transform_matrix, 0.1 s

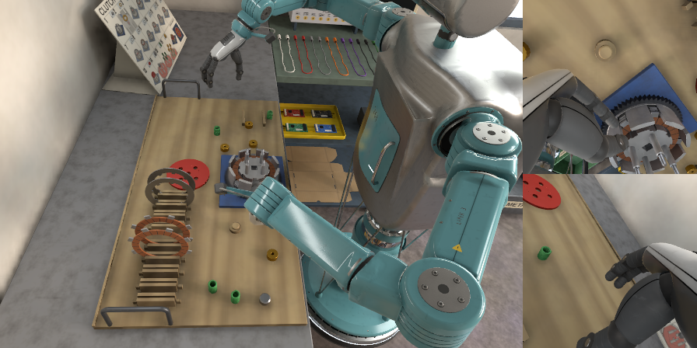R 535 -270 971, 0 0 -100, 91 42 0, 79, tips 15 0 124, 24 94 125, 6 94 125. L 449 131 936, 2 -97 -24, 10 -24 97, 3, tips 15 -33 124, 16 -61 126, 7 -42 72. Base. Camera 508 676 1552, -8 -69 -72, -100 4 8
right matrix: -0.424 0.906 0.000 0.535 0.906 0.424 -0.002 -0.270 -0.002 -0.001 -1.000 0.971; gripper: 0.079; thumb: 0.015 0.000 0.124; index: 0.024 0.094 0.125; middle: 0.006 0.094 0.125
left matrix: 0.995 0.101 0.021 0.449 0.045 -0.238 -0.970 0.131 -0.093 0.966 -0.242 0.936; gripper: 0.003; thumb: 0.015 -0.033 0.124; index: 0.016 -0.061 0.126; middle: 0.007 -0.042 0.072
base: 0.000 0.000 0.000

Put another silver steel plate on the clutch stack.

right index: 0.024 0.094 0.126
left matrix: 0.995 0.100 0.021 0.449 0.044 -0.239 -0.970 0.134 -0.092 0.966 -0.242 0.949; gripper: 0.004; middle: 0.007 -0.043 0.073
